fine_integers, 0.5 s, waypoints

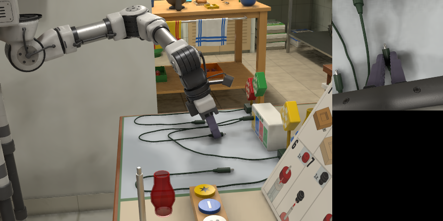R 716 -348 15, 34 -6 -94, -17 -99 1, 11. Camera 283 -1351 496, 26 90 -35, 95 -30 -5
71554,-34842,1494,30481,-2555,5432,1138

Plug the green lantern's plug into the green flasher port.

73436,-39245,6760,30402,-2942,5385,36
